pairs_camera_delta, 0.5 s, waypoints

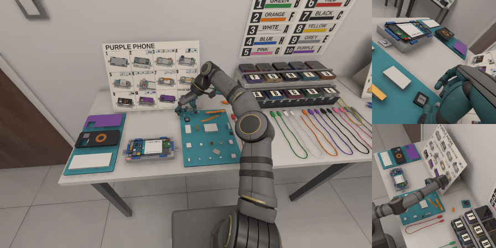R 2 -39 744, 4 80 59, -99 11 -8, 20, tips 14 17 90, 14 61 91, 5 36 63. Base. Head -5 48. Camera 555, 0 -67 -74

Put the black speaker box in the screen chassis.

position x=+1 y=+20 z=+10 rotation rx=+0.0 ry=-1.0 rz=-1.9 grip=+1 thumb thumb_x=+0 thumb_y=+0 thumb_z=+0 index index_x=+0 index_y=+0 index_z=+0 middle middle_x=-1 middle_y=+0 middle_z=+0 | base forward=+0 left=+0 turn_left=+0.0 | head pan=-0.1 tilt=+0.0
